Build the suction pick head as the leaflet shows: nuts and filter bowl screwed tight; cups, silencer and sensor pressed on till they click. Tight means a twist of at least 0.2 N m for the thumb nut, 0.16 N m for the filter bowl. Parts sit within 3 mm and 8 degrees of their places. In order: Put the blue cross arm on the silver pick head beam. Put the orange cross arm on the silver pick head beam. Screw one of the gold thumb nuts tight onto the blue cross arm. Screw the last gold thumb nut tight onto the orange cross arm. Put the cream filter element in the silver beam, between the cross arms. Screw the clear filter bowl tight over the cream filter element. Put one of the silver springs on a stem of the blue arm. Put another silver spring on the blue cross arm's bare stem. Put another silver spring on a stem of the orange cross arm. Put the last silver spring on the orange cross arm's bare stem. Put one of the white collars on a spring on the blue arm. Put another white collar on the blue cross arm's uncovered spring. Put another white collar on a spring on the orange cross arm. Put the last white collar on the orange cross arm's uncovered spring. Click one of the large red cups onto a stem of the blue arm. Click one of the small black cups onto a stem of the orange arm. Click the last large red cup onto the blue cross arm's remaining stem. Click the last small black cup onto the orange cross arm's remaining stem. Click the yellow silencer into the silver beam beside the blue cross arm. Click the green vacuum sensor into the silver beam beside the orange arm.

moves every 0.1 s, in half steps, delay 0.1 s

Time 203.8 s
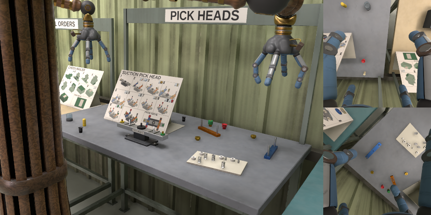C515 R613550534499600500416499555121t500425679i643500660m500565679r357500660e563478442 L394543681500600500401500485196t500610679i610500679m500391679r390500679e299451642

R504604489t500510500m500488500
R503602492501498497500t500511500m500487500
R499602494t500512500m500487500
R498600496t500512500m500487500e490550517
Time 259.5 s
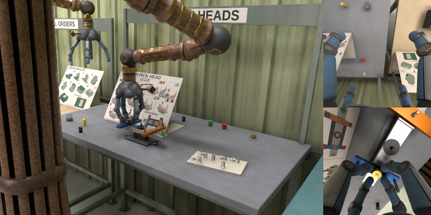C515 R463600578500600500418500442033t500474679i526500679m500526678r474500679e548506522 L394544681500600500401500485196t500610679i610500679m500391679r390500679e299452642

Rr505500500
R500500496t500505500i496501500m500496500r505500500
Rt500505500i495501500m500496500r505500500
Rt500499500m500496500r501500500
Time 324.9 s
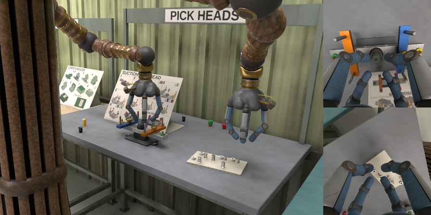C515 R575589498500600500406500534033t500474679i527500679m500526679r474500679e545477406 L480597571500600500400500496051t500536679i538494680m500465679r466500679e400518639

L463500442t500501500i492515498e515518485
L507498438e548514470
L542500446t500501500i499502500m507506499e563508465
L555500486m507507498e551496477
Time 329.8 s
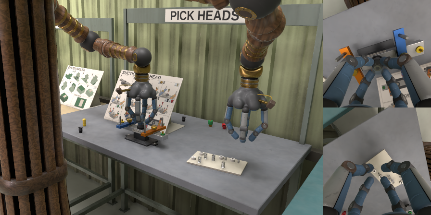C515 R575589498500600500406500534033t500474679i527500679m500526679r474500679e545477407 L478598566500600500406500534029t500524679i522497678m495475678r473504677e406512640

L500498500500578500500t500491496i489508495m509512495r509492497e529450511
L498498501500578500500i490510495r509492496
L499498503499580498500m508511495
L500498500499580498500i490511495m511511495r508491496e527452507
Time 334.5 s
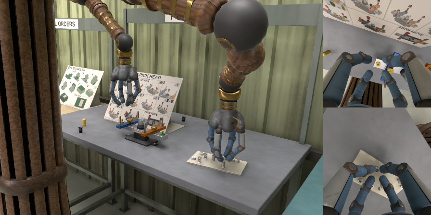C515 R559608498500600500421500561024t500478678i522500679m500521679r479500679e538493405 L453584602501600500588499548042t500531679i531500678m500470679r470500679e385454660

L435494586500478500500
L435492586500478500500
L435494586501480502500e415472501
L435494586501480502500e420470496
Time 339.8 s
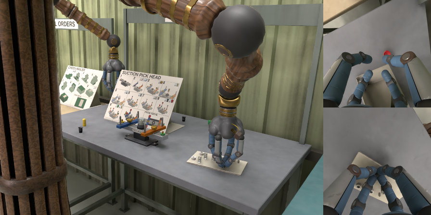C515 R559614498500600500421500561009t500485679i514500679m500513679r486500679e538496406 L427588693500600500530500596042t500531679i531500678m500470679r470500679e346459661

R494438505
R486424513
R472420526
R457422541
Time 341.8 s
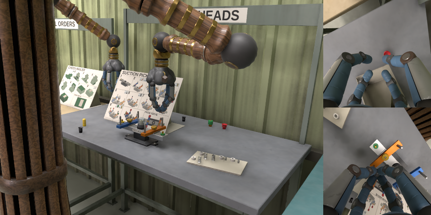C515 R495581565500600499421501561009t500485679i514501679m500513679r486500679e555515484 L427588693500600500530500596042t500531679i531500678m500470679r470500679e346459661

R428502574e472520609
R431502570e468514604
R436504563e466514590
R445508553
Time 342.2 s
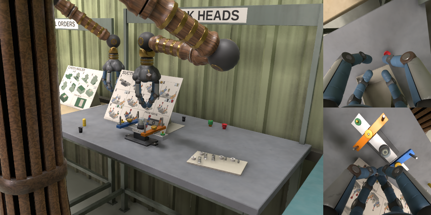C515 R479582582500600499421501561009t500485679i514501679m500513679r486500679e548519507 L427589693500600500530500596042t500531679i531500678m500470679r470500679e346459661

R463516536
R481520517
R493512503
R501502497
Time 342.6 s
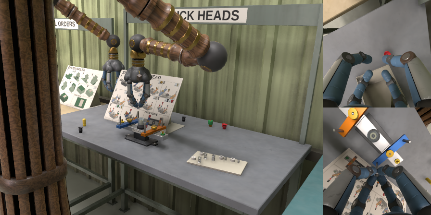C515 R472586589500600499421501561009t500485679i514501679m500513679r486500679e544521514 L427589693500600500530500596042t500531679i531500678m500470679r470500679e346459661

hold
hold
hold
Ri495500497m500494497
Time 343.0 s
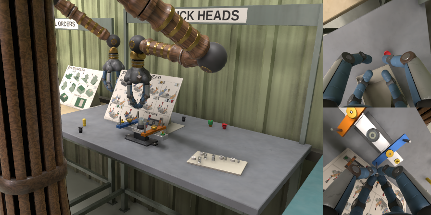C515 R472586589500600500421500561009t500485679i514501679m500513679r486500679e544521514 L427588693500600500530500596042t500531679i531500678m500470679r470500679e346459661

hold
R502500495
hold
R501498497
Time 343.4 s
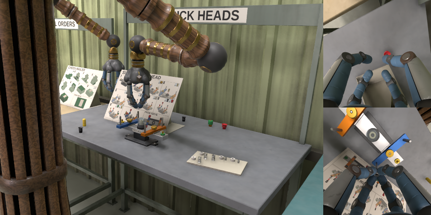C515 R472586589500600500421500561009t500485679i514500679m500513679r486500679e544521513 L427588693500600500530500596042t500531679i531500678m500470679r470500679e346459661

hold
hold
R501502497
R503508497
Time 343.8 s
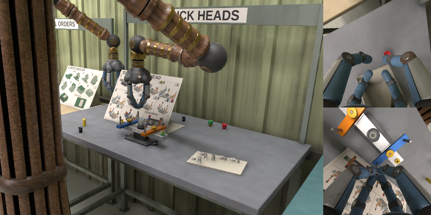C515 R472586589500600500421500561009t500485679i514500679m500513679r486500679e544521513 L427588693500600500530500596042t500531679i531500678m500470679r470500679e346459661

R501510497
R501510497
R498516496
R498524496
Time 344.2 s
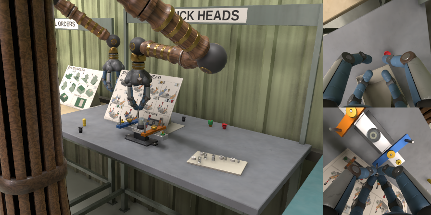C515 R473589589500600500421500561009t500485679i514500679m500513679r486500679e543522513 L427588693500600500530500596042t500531679i531500678m500470679r470500679e346459661

R500526496
R500526496
R501524497
R501524497
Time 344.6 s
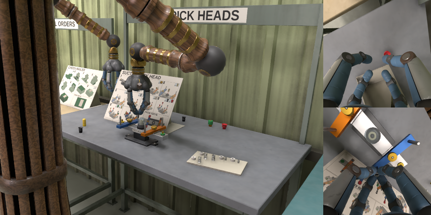C515 R472595589500600500421500561009t500485679i514500679m500513679r486500679e542524511 L427588693500600500530500596042t500531679i531500678m500470679r470500679e346459661

R500518496
R501510497
R501504497
hold
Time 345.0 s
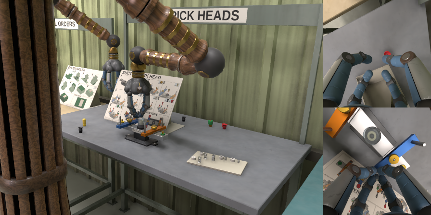C515 R472598589500600500421500561009t500485679i514500679m500513679r486500679e542525511 L427588693500600500530500596042t500531679i531500678m500470679r470500679e346459661

hold
Ri496501498m499496497r504499497
Rt500501499i499500499m500498499r502500499
Rt500499500i501500500m500501500r499500500
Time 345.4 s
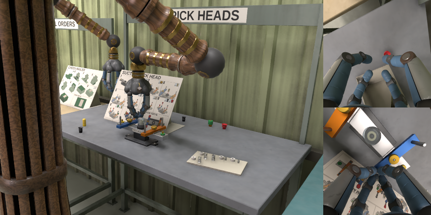C515 R472598589500600500421500561009t500485678i514500679m500514679r485500679e542526511 L427588693500600500530500596042t500531679i531500678m500470679r470500679e346459661

R499494498t500498500i501500500m500501500r499500500
R499480498t500498500i502500500m500502500r498500500
R502466495t500497500i503500500m500503500r497500500
R510454487500504500500t500495500i505500500m500506500r495500500e514480498
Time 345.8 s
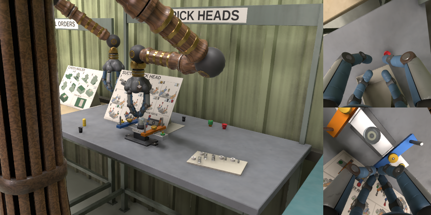C515 R473594589500600500421500561014t500482678i516500679m500515679r483501679e542524511 L427588693500600500530500596042t500531679i531500678m500470679r470500679e346459661

R517450475500508500500t500497500i505500500m500506500
R538466452500518500500t500498500
R554484430498526501500
R563492420498528501500
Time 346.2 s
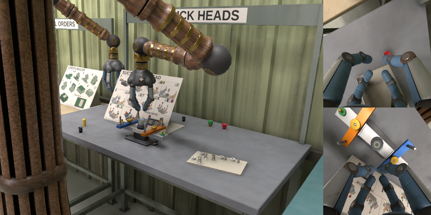C515 R480587579500600500429500571023t500479679i521500679m500521679r479501679e548523499 L427589693500600500530500596042t500531679i531500678m500470679r470500679e346459661

R565496419500528500500
R563498420500528500500e518494393
R563498420498530501500e513488396
R564498421497530499500
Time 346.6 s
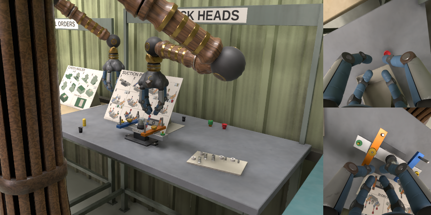C515 R494586562500600501447499585023t500479679i521500679m500521679r479501679e551522474 L427588693500600500530500596042t500531679i531500678m500470679r470500679e346459661

R564500421497528499500
R564500421498528501500
R563500420498528501500
R563502420497530499500
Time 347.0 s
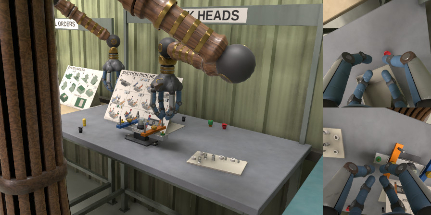C515 R509586544499600501467499594023t500479679i521500679m500521679r479501679e549518448 L427588693500600500530500596042t500531679i531500678m500470679r470500679e346459661

R562504422499530498500
R562506422499528498500
R562510422498528501500
R562518422498528501500
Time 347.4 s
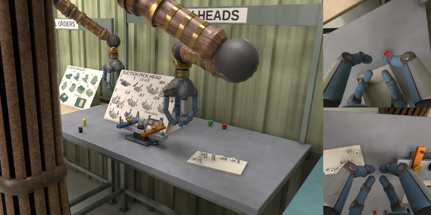C515 R523588527500600500489499599023t500479679i521500679m500521679r479501679e542514424 L427588693500600500530500596042t500531679i531500678m500470679r470500679e346459661

R560526423499528498500
R554536430500526500500
R547546439500522500500e475480454
R534556454499516498500e499470478
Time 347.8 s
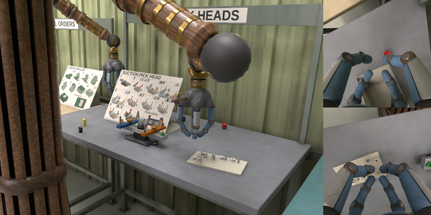C515 R535596512499600500509500600023t500479679i521500679m500521679r479501679e533510408 L427588692500600500530500596042t500531679i531500678m500470679r470500679e346459661

R522558471499510498500e501488493
R511548486500506500500e494512501
R502536495
R498518496
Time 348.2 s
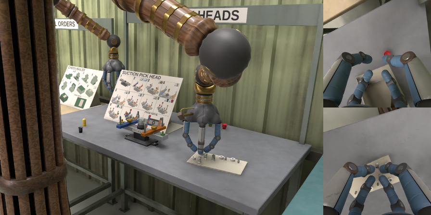C515 R538608508499600500514500599023t500479679i521500679m500521679r479501679e532510407 L427588693500600500530500596042t500531679i531500678m500470679r470500679e346459661

hold
R497498499
hold
hold
hold
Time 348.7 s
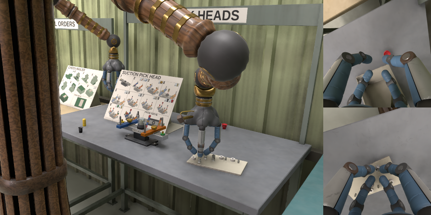C515 R538608508500600500514500599023t500479679i521500679m500521679r479501679e532510407 L427588693500600500530500596042t500531679i531500678m500470679r470500679e346459661

R498498501
hold
hold
R497500499
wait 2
R497510499
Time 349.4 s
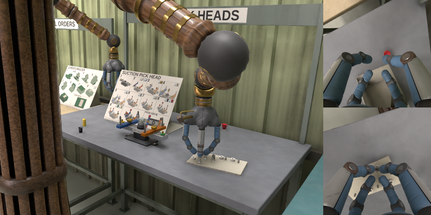C515 R538608508500600500514500599023t500479679i521500679m500521679r479501679e532510407 L427588693500600500530500596042t500531679i531500678m500470679r470500679e346459661

R497520499
R497522499
R499518498
R499514498
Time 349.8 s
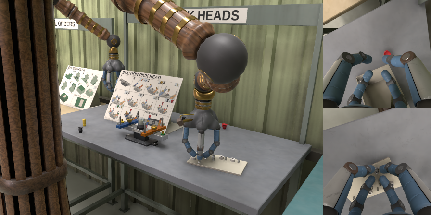C515 R538613508499600500514500599023t500479679i521500679m500521679r479501679e531512408 L427588693500600500530500596042t500531679i531500678m500470679r470500679e346459661

R499510498
hold
hold
hold
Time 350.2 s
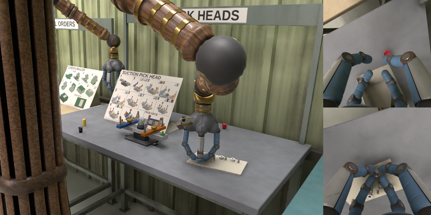C515 R538614508500600500514500599023t500479679i521500679m500521679r479501679e531513408 L427588693500600500530500596042t500531679i531500678m500470679r470500679e346459661

R497500499t500504500i495500500m500495500r505499500
hold
Rt500504500i495500500m500494500r505500500
Rt500504501i494500500m500494500r506500500
R499498498t500504501i495500500m500494500r506500500
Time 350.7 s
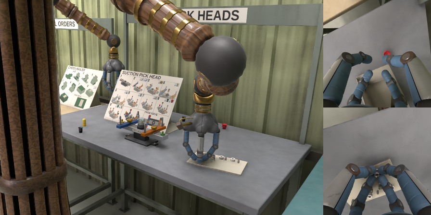C515 R538615508500600500514500599013t500483679i516500679m500516679r484500679e531513408 L427588693500600500530500596042t500531679i531500678m500470679r470500679e346459661

Rt500505500i494500500m500494500r506500500
Rt500503498i496500497m500495497r505500497
Rt500504496i493500495m500492494r508500494
R499490498
